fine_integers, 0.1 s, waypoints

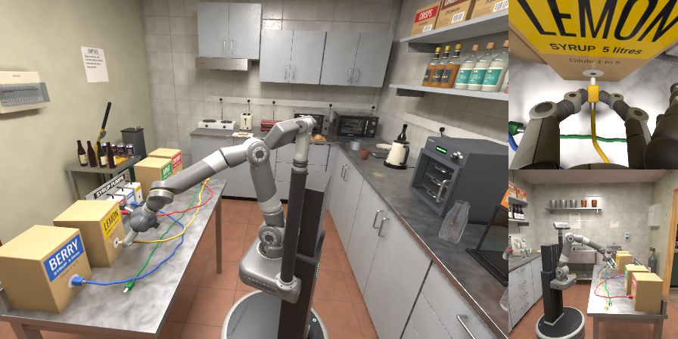R 568 357 76, 54 24 -81, 45 -89 4, 14, tips 0 -20 175, 30 126 155, 0 18 177, -30 126 155. Base. Camera -214 890 736, 37 -85 -37, -91 -41 4
56776,35655,7643,-28078,-6883,-9206,1436,0,-2008,17469,3034,12604,15502,0,1758,17707,-3035,12590,15502,0,0,0

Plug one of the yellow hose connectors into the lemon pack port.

57788,36212,7653,-28085,-6874,-9194,42,0,1495,15531,3034,12544,15567,0,-3397,14235,-3034,12594,15496,51,0,8
